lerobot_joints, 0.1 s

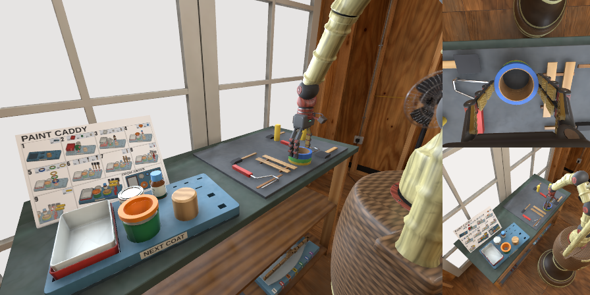R joints 6 19 33 96 0 31 -28, 562 -55 901, 1 0 -100, -38 93 0, 96. Torso joints 265. Base. Camera -153 516 1278, 89 -24 -38, -27 -96 -4
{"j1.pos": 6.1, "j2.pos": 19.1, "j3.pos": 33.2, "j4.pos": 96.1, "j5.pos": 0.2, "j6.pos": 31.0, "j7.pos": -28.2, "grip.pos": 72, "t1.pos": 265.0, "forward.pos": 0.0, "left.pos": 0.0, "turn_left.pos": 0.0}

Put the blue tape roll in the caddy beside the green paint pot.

{"j1.pos": 5.9, "j2.pos": 18.6, "j3.pos": 32.9, "j4.pos": 96.3, "j5.pos": 0.1, "j6.pos": 31.7, "j7.pos": -28.1, "grip.pos": 70, "t1.pos": 265.0, "forward.pos": 0.0, "left.pos": 0.0, "turn_left.pos": 0.0}
